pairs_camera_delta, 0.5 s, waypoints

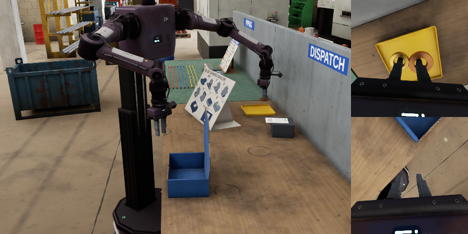R -66 67 1625, 4 94 33, -64 28 -71, 30. L 557 -124 2271, 4 94 34, -35 33 -87, 28. Base. Camera 759, -4 -94 -34

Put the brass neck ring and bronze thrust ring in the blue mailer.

R: position x=+0 y=+1 z=-1 rotation rx=+0.1 ry=+0.0 rz=+0.0 | L: position x=-15 y=+8 z=-119 rotation rx=+0.3 ry=+6.7 rz=+2.5 grip=-28 | base forward=+0 left=+0 turn_left=+0.0
